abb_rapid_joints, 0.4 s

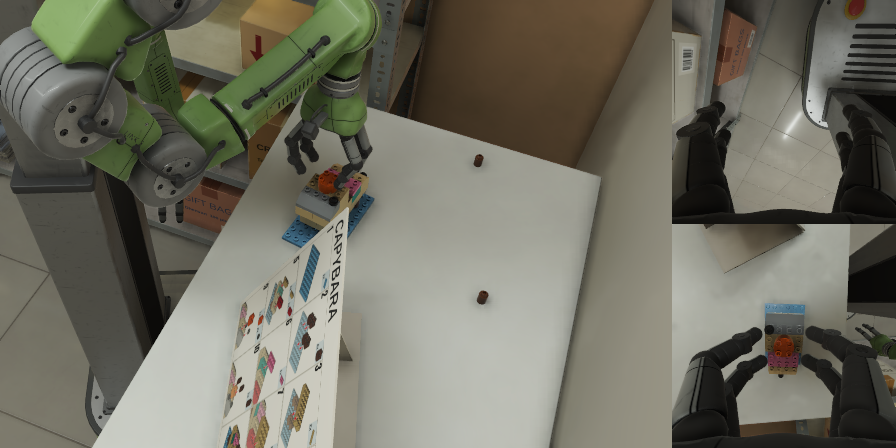R joints -36 -50 68 89 110 155 -1, 272 -77 962, -7 -13 -99, -86 51 0, 48, tips 18 -32 147, 18 32 147, -18 28 146, -18 -29 146. L joints -20 -17 -10 33 153 16 -52, -26 261 525, -8 13 -99, -1 -99 -13, 126, tips 18 74 147, 18 -74 147, -18 -74 147, -18 74 147. Torso joints 822. Base. Camera 172 -843 1815, 10 61 -79, 99 -8 6
T_ROB_R: MoveAbsJ [-35.8,-49.7,68.1,89.5,110.0,155.2,-1.4], vmax, fine, tool0;
T_ROB_R: g_MoveTo 47.8;
T_ROB_R: Set_thumb [18.4,-31.6,146.8];
T_ROB_R: Set_index [18.4,32.1,146.6];
T_ROB_R: Set_middle [-18.4,28.3,145.7];
T_ROB_R: Set_ring [-18.4,-28.8,145.8];
T_ROB_L: MoveAbsJ [-20.0,-16.6,-9.8,32.8,153.4,16.2,-51.9], vmax, fine, tool0;
T_ROB_L: g_MoveTo 126.1;
T_ROB_L: Set_thumb [18.4,74.0,146.6];
T_ROB_L: Set_index [18.4,-74.1,146.5];
T_ROB_L: Set_middle [-18.4,-74.1,146.5];
T_ROB_L: Set_ring [-18.4,74.1,146.5];
Set_torso [822.2];
Set_base [0.0,0.0,0.0];

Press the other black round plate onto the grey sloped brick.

T_ROB_R: MoveAbsJ [-40.3,-47.4,71.7,83.0,112.1,149.5,-17.7], vmax, fine, tool0;
T_ROB_R: g_MoveTo 47.7;
T_ROB_R: Set_thumb [18.4,-31.4,146.8];
T_ROB_R: Set_index [18.4,32.2,146.7];
T_ROB_R: Set_middle [-18.4,31.2,146.4];
T_ROB_R: Set_ring [-18.4,-31.8,146.8];
Set_base [0.1,0.0,0.0];
